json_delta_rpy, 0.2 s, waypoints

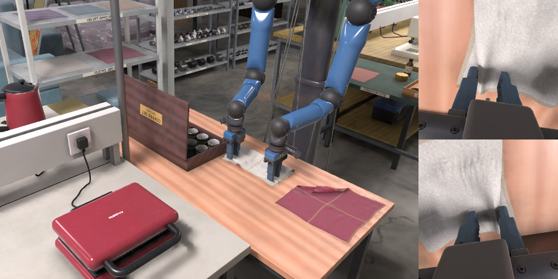R 430 -117 23, 0 0 -100, 98 -18 0, 30. L 470 105 23, 1 1 -100, -98 18 -1, 30. Base. Camera 1754 646 927, -73 -49 -48, -58 82 3

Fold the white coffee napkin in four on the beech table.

{"right": {"position": {"x": 0.0, "y": 0.1, "z": 0.0}}, "left": {"position": {"x": 0.1, "y": 0.1, "z": 0.2}, "rotation": {"roll": -0.1, "pitch": 0.0, "yaw": 0.0}}}
